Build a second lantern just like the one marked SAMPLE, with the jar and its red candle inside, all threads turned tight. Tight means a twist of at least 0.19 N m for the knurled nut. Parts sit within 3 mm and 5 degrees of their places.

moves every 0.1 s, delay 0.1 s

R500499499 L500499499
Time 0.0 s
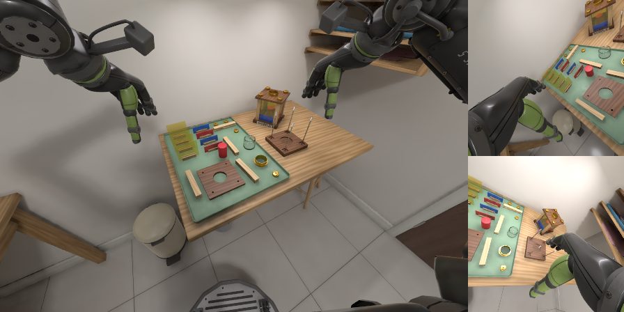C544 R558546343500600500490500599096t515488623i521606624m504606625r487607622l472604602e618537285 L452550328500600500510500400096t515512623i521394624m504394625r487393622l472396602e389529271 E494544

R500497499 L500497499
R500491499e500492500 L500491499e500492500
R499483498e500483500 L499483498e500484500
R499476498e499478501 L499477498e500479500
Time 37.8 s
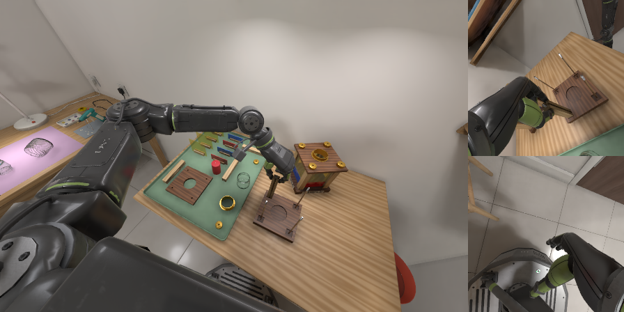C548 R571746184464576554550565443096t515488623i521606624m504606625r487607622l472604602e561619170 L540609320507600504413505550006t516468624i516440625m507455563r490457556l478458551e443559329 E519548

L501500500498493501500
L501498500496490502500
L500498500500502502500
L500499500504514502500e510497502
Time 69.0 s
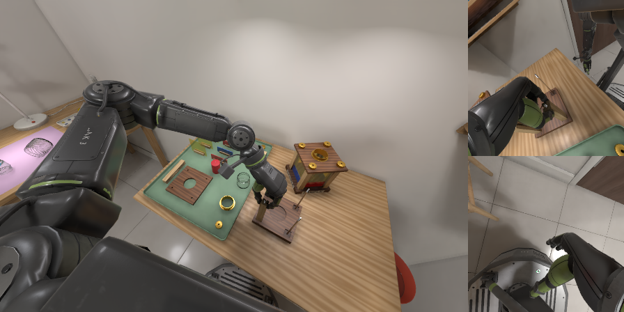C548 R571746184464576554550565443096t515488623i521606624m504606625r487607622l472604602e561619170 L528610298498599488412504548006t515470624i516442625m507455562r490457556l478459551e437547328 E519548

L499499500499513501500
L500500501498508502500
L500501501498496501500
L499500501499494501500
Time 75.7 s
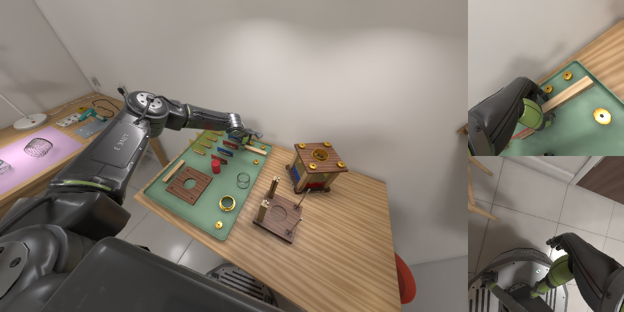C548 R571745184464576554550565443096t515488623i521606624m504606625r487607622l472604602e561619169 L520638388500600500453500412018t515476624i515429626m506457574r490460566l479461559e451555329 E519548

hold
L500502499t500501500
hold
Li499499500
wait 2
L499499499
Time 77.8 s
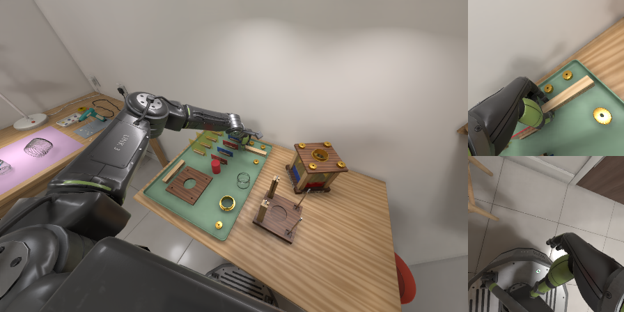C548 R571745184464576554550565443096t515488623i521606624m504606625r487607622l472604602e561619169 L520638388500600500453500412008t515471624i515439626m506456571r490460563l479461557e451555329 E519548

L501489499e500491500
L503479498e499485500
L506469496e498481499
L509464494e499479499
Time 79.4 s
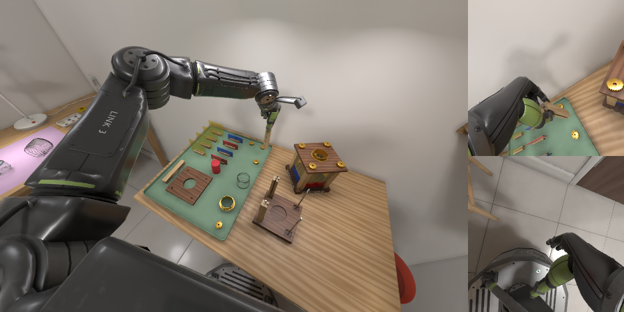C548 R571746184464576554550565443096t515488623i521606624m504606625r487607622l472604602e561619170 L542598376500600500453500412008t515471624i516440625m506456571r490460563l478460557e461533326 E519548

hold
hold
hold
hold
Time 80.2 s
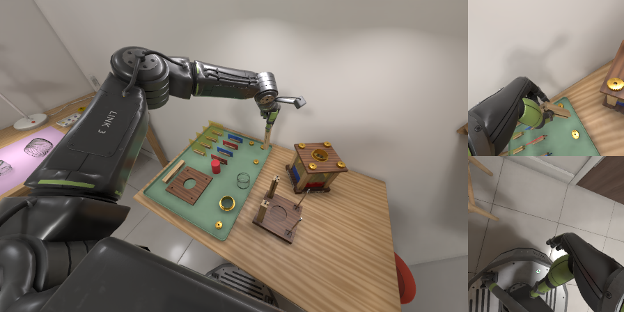C548 R571746184464576554550565443096t515488623i521606624m504606625r487607622l472604602e561619170 L542598376500600500453500412008t515471624i515439626m506456571r490460563l478460557e460533326 E519548

hold
Lt501493499i501506499
Lt502483495i503516494m500500499r500499499l501500499
Lt503471489i505527488m500500497r500499498l501500498
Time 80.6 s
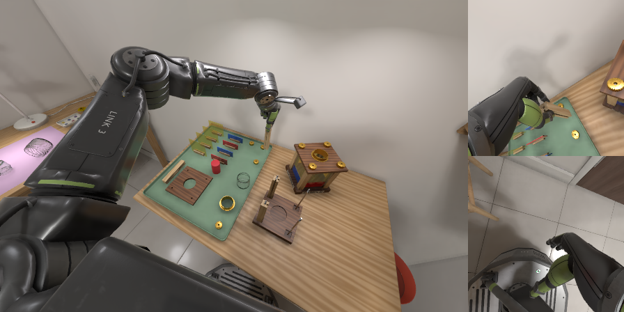C548 R571746184464576554550565443096t515488623i521606624m504606625r487607622l472604602e561619170 L542598376500600500453500412008t515471624i515439626m506456571r490460563l478460557e460533326 E519548

Lt504465484i506533482r500500497
Lm500500497r500500497l500500498
Lt505466485i506533483m500500497l500500498
L500498498m500500497r500499497l500499498
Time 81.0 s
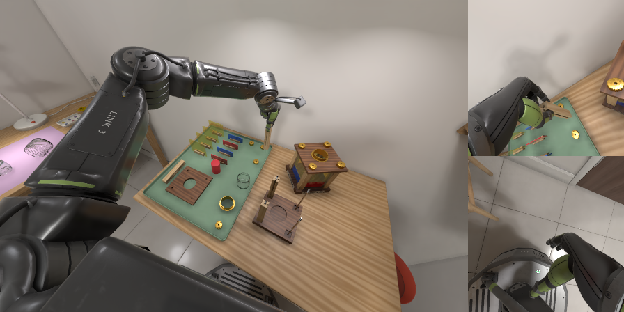C548 R571746184464576554550565443096t515488623i521606624m504606625r487607622l472604602e561619170 L542598376500600500453500412005t514469624i517441625m506456568r490459560l479460555e460533326 E519548

L503494491501504500500m500500497l500499498
L506489481501509500500
L510483471500514500500t507466485m500499498r500499498l500499498e495486496
L514478463500517501500e496485495
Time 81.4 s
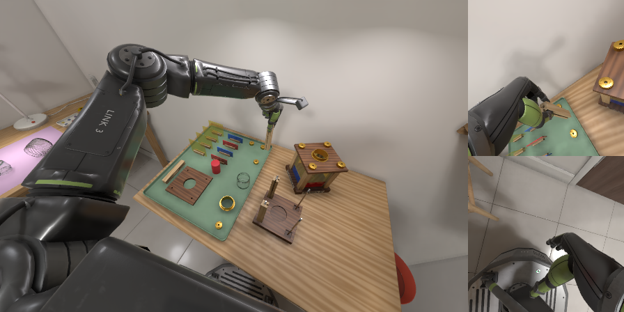C548 R571746184464576554550565443096t515488623i521606624m504606625r487607622l472604602e561619169 L543596372500600501448501415006t513469624i516441625m506456564r490459558l478459552e459531326 E519548

L515476459501519501500e496487496
L513478459501519500500e495488496
L511479459500519500500
L509481460500519500500
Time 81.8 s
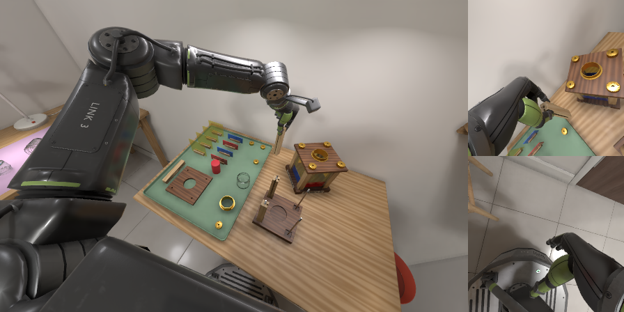C548 R571746184464576554550565443096t515488623i521606624m504606625r487607622l472604602e561619170 L550586355500600502426501432006t514469624i516441625m506455563r490458556l478458551e457525324 E519548

L508481460500519500500
L507482460501519500500
L505483461501519500500e497493497
L503484461500519500500e497495498
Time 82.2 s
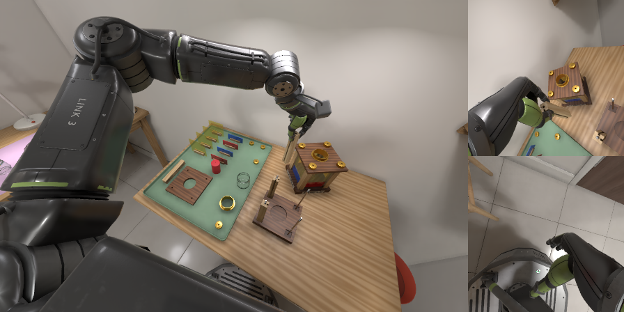C548 R571745184464576554550565443096t515488623i521606624m504606625r487607622l472604602e561619169 L554579337500600504410502456006t514469624i516441625m506455563r490458556l478458551e456522323 E519548

L502485462500519500500e497498499
L501486462500519499500e498500500
L499488462500519499500e498500500
L497491463500519500500e499501501
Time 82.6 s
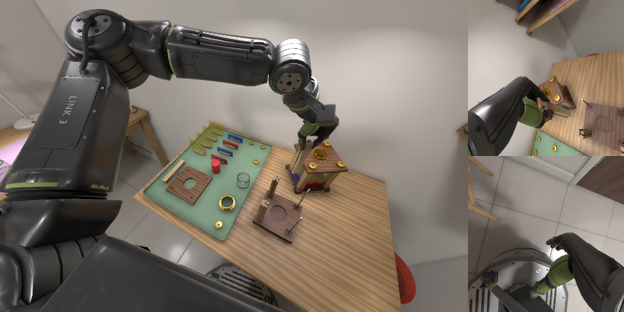C548 R571745184464576554550565443096t515488623i521606624m504606625r487607622l472604602e561619169 L555572320502600505401502484006t514469624i516441625m506455563r490458556l478458551e455520322 E519548

L496493464500519500500e500504502
L496495464500519499500e501505502
L494498465500519499500e501506502
L492499466500519499500e502507503
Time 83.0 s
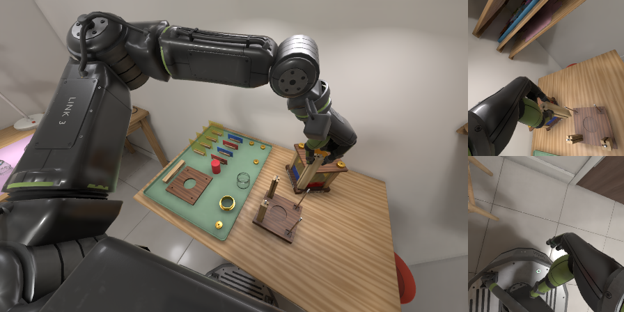C548 R571746184464576554550565443096t515488623i521606624m504606625r487607622l472604602e561619170 L554569304504600505401503513006t514469624i516441625m506455563r490458556l478458551e455521323 E519548

L491501466500520500500e503509504
L491504468500519500500e504510504
L493507476500514499500e504509503
L495508485500509499500
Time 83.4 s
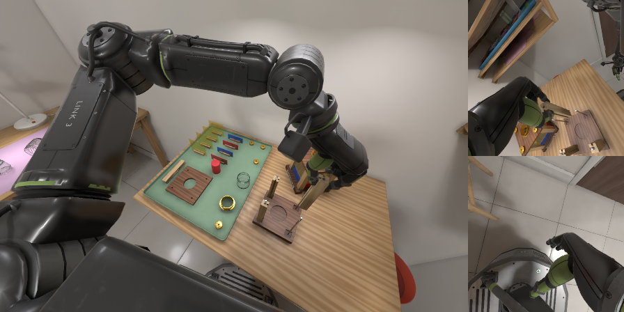C548 R571746184464576554550565443096t515488623i521606624m504606625r487607622l472604602e561619170 L550570289506600505409503541006t514469624i516441625m506455563r490458556l478458551e456524324 E519548

L497506493
L499502498499501500500
hold
L499499501
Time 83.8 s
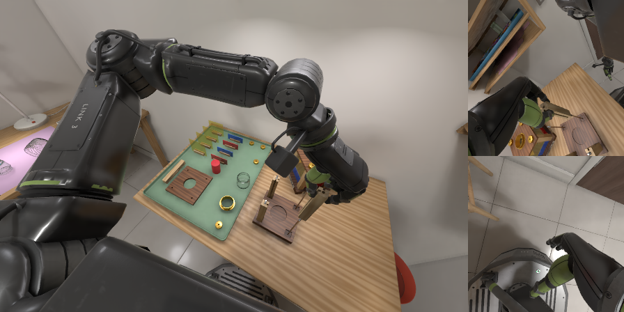C548 R571746184464576554550565443096t515488623i521606624m504606625r487607622l472604602e561619170 L549573285507600505413504548006t514469624i516441625m506455563r490458556l478458551e457526325 E519548

hold
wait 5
L500501501500501500500
L500503501
L500504500499500501500t507466484r499499500
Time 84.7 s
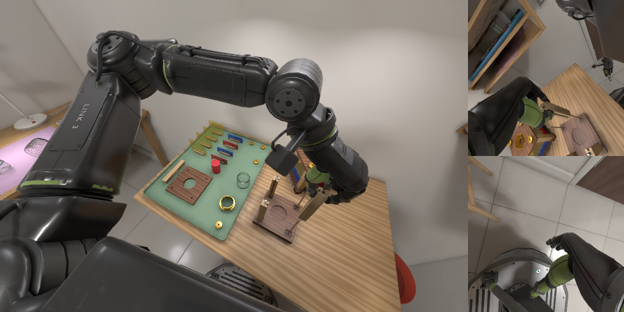C548 R571746184464576554550565443096t515488623i521606624m504606625r487607622l472604602e561619170 L549573285507600504413504549006t514469624i516441625m506455563r490458556l478458551e457527325 E519548

L499504500
L499504501500500500500
L499504501
L499503500
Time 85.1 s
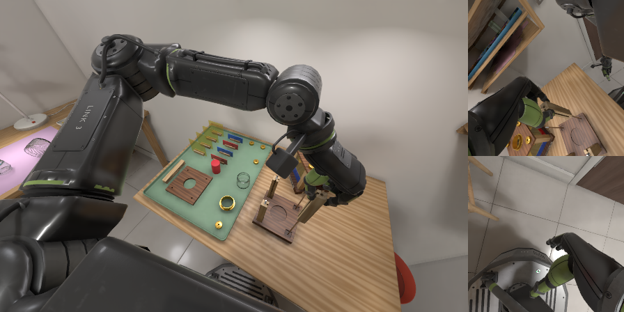C548 R571746184464576554550565443096t515488623i521606624m504606625r487607622l472604602e561619170 L549575285506600504413503549006t517468624i516440626m506455563r489457556l478458551e457528326 E519548

L499503500
L499503501t502467485
hold
hold
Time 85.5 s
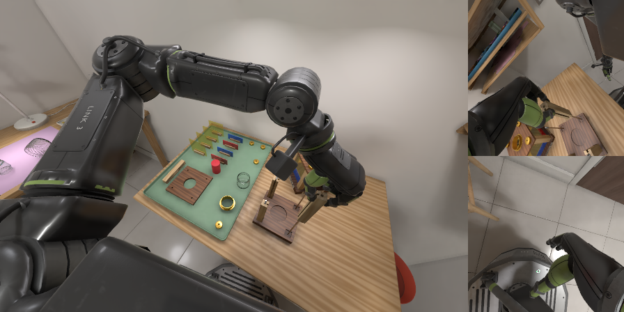C548 R571746184464576554550565443096t515488623i521606624m504606625r487607622l472604602e561619170 L550575285507600504413504549006t518468624i516440626m506455563r489457556l478458551e457528326 E519548

L498499501
L498495501
L499495501
hold
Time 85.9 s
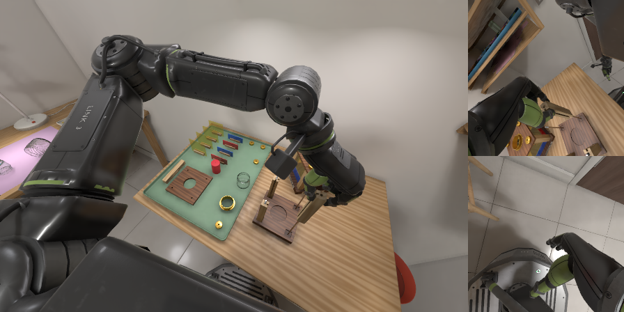C548 R571746184464576554550565443096t515488623i521606624m504606625r487607622l472604602e561619170 L549575285506600504413503549006t517468624i516440626m506455563r489457556l478458551e457528326 E519548

hold
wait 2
L500499501500502500500
L500498501500505500500t501467485i507534482
L500498501500506499500
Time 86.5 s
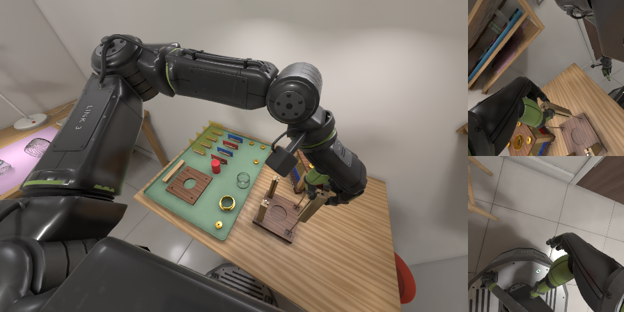C548 R571746184464576554550565443096t515488623i521606624m504606625r487607622l472604602e561619170 L549574285506600504413503550006t517468624i516440626m506455563r489457556l478458551e457528326 E519548

L501498501501506499500
L500500501501504500500
L499503501500502500500
L499504501
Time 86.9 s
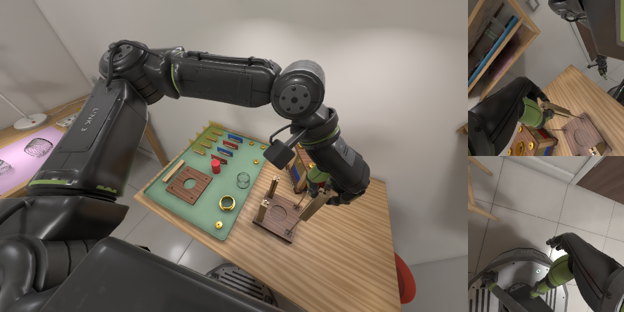C548 R571746184464576554550565443096t515488623i521606624m504606625r487607622l472604602e561619170 L550574285507600504418503557006t516468624i516440626m506455563r489457556l478458551e458530326 E519548

L499504501
L499503500
L499502500
hold
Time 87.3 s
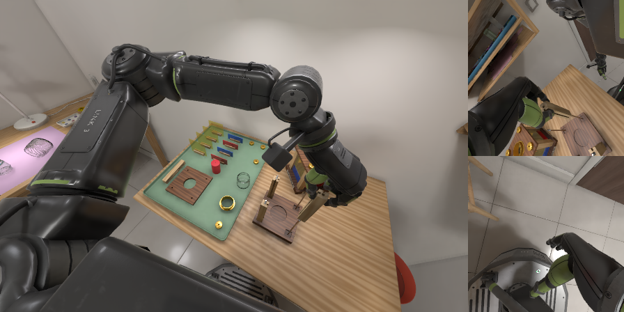C548 R571746184464576554550565443096t515488623i521606624m504606625r487607622l472604602e561619170 L550575285507600504418504557006t516468624i516440626m506455563r489457556l478458551e458532327 E519548

hold
L499498501
L499495501
L499495501
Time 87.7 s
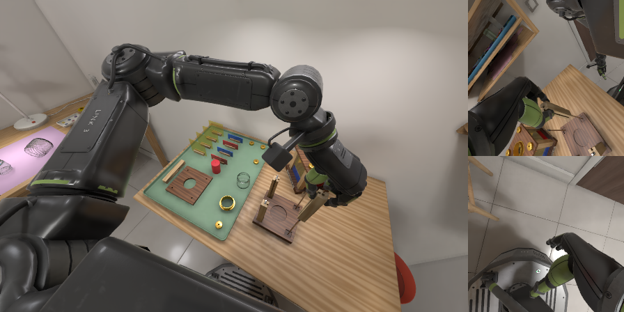C548 R571746184464576554550565443096t515488623i521606624m504606625r487607622l472604602e561619170 L550575285507600504418504557006t515468624i516440626m506455563r489457556l478458551e458532327 E519548

Le500495498
hold
hold
hold
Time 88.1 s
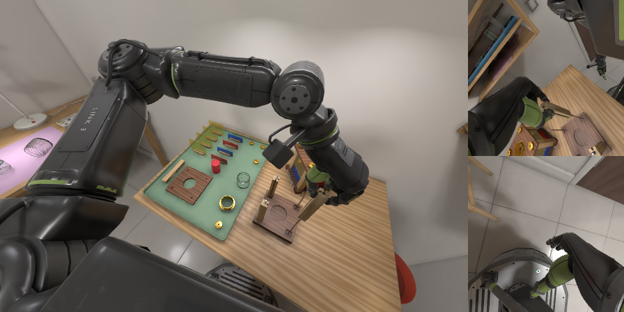C548 R571745184464576554550565443096t515488623i521606624m504606625r487607622l472604602e561619169 L550574285507600504418504557006t515468624i516440626m506455563r489457556l478458551e458530326 E519548

L498498500499498500500
L496498500499497499500
L496500501499498499500
L498502501
L499504500
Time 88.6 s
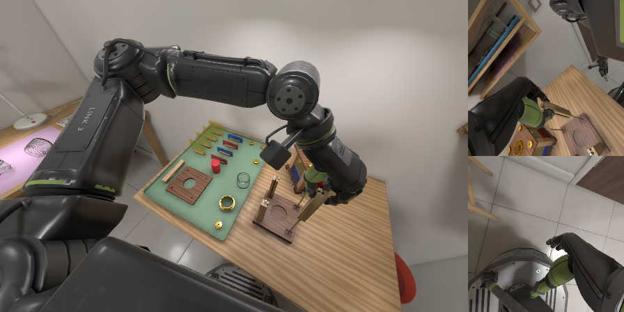C548 R571745184464576554550565443096t515488623i521606624m504606625r487607622l472604602e561619169 L549574285508600503416505555006t515468624i516440626m506455563r489457556l478458551e457530326 E519548

L499504500
L499503500
L499502500
Lt502468486
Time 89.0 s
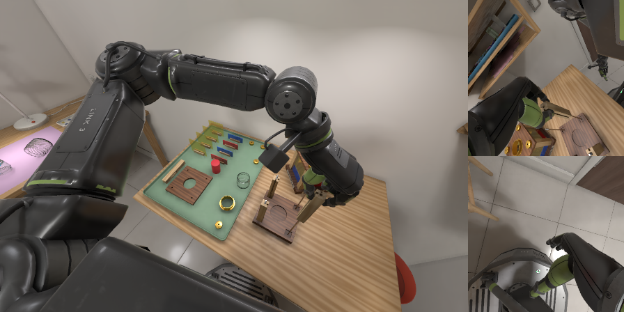C548 R571745184464576554550565443096t515488623i521606624m504606625r487607622l472604602e561619169 L549575285508600503416505555006t515468624i516440626m506455563r489457556l478458551e457531326 E519548

hold
hold
L499501501
L499502501
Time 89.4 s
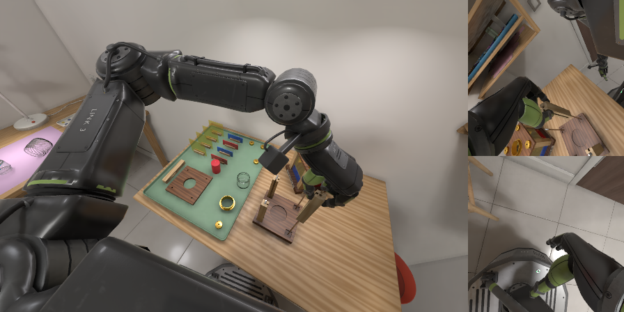C548 R571745184464576554550565443096t515488623i521606624m504606625r487607622l472604602e561619169 L549576285508600503416505555006t513468624i516440626m506455563r489457556l478458551e457531326 E519548

hold
hold
Lt507467486
hold
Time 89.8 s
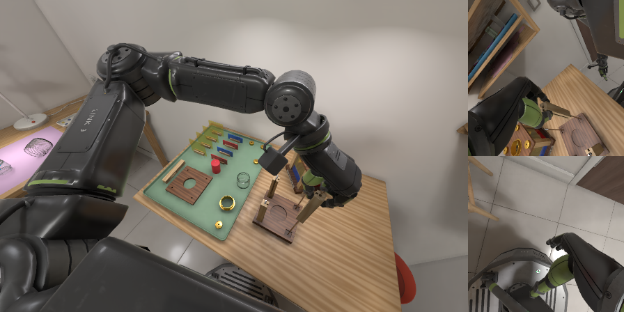C548 R571745184464576554550565443096t515488623i521606624m504606625r487607622l472604602e561619169 L549576285508600503416505555006t512468624i516440626m506455563r489457556l478458551e457531327 E519548

hold
L500502501
L500505501
L499504500
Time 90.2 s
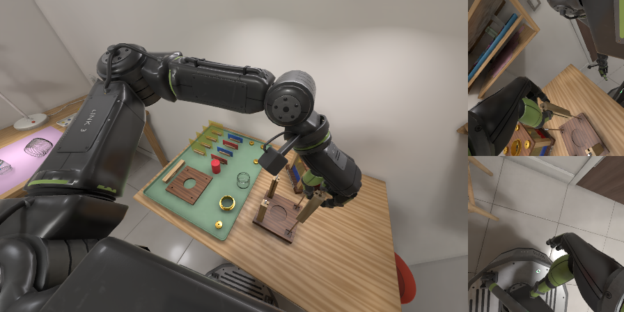C548 R571745184464576554550565443096t515488623i521606624m504606625r487607622l472604602e561619169 L549577285508600503416505555006t512469624i516441626m506455563r489457556l478458551e457531327 E519548

hold
hold
hold
L499511501t508466485
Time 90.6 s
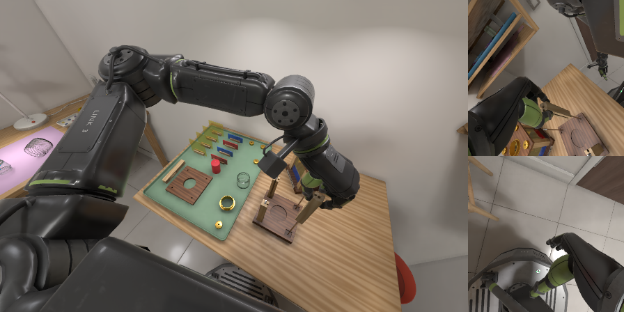C548 R571745184464576554550565443096t515488623i521606624m504606625r487607622l472604602e561619169 L549578285508600503416505555006t512469624i516441626m506455563r489457556l478458551e457532327 E519548

L499522501
L499526500
L499526500e502509502
L499526500
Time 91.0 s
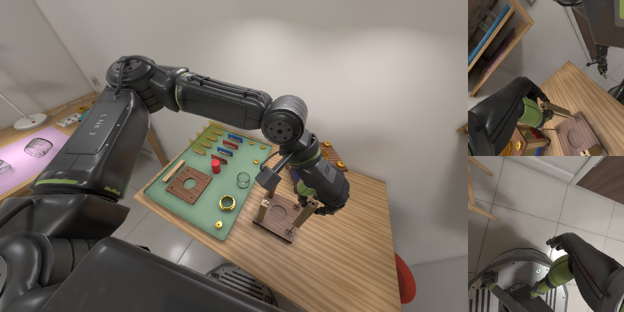C548 R571745184464576554550565443096t515488623i521606624m504606625r487607622l472604602e561619169 L549587285507600503416505555006t514469624i516441626m506455563r489457556l478458551e457536328 E519548

L499523500
L499514500
hold
hold
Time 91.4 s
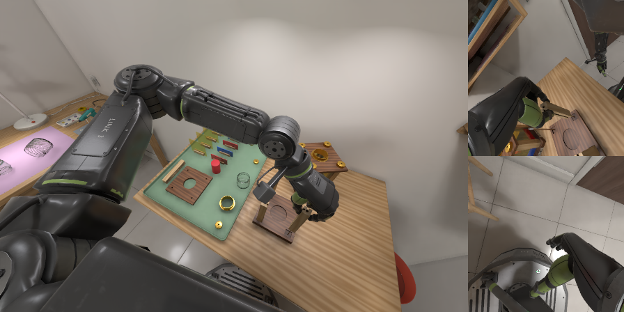C548 R571745184464576554550565443096t515488623i521606624m504606625r487607622l472604602e561619169 L549596285507600503416505555006t514469624i516441626m506455563r489457556l478458551e458540328 E519548

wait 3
L500499501
hold
hold
L499500501
hold
L499500501
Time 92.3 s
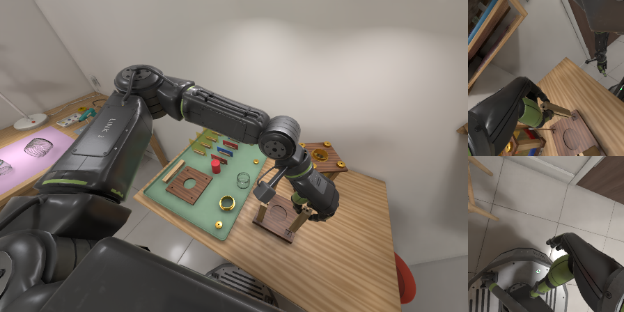C548 R571745184464576554550565443096t515488623i521606624m504606625r487607622l472604602e561619169 L549596285508600503416505555006t514469624i516441626m506455563r489457556l478458551e458540328 E519548

L499505501
L499510500
L499507500
hold
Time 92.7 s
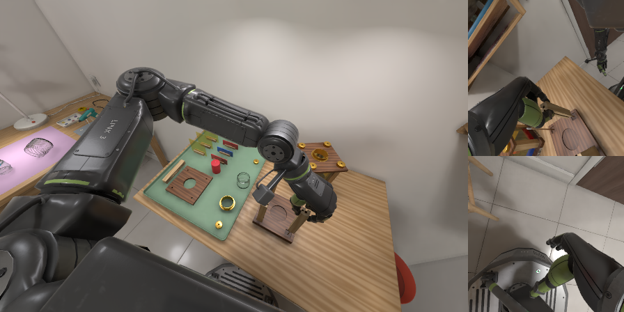C548 R571745184464576554550565443096t515488623i521606624m504606625r487607622l472604602e561619170 L549598285508600503416505555006t515469624i516441626m506455563r489457556l478458551e458541329 E519548

hold
L499505500
L499510500
L499508500
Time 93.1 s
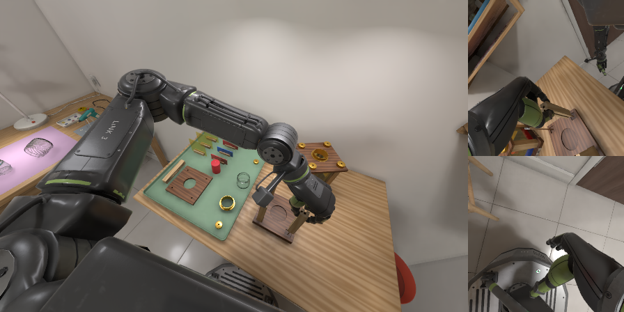C548 R571745184464576554550565443096t515488623i521606624m504606625r487607622l472604602e561619170 L549600285507600503416505555006t515469624i516441626m506455563r489457556l478458551e458542329 E519548

hold
hold
hold
L499505501
L499510501
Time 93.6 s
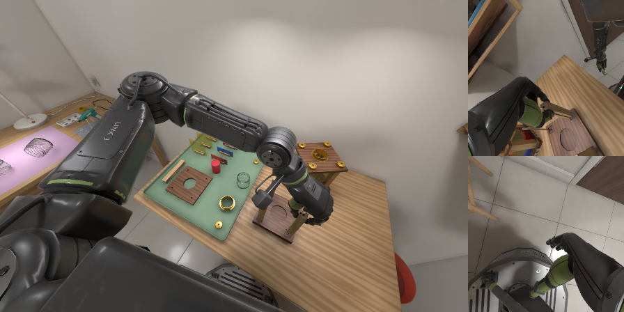C548 R571745184464576554550565443096t515488623i521606624m504606625r487607622l472604602e561619169 L549602285508600503416505555006t515469624i516441626m506455563r489457556l478458551e458543329 E519548

L499507501
hold
hold
L500506500e502500500
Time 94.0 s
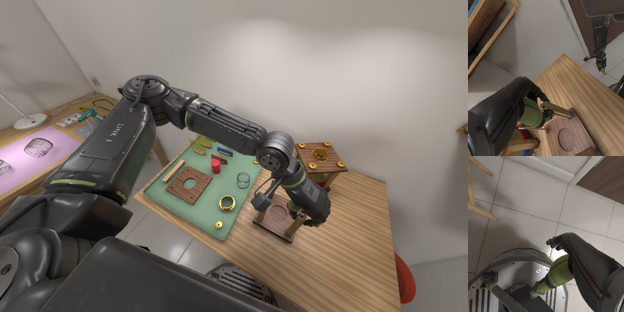C548 R571745184464576554550565443096t515488623i521606624m504606625r487607622l472604602e561619169 L549605285507600503416505555006t515469624i516441626m506455563r489457556l478458551e459545329 E519548

L500512500e503503500
L499511501
L499506501
L499504501
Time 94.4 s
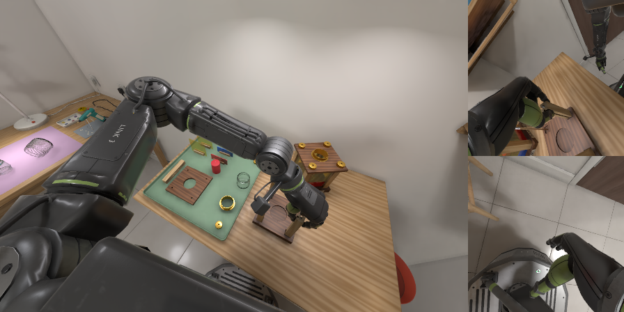C548 R571745184464576554550565443096t515488623i521606624m504606625r487607622l472604602e561619169 L549608285507600503416505555006t515469624i516441626m506455563r489457556l478458551e459546329 E519548

L499504500
hold
L499502501
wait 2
L500500500500491500500
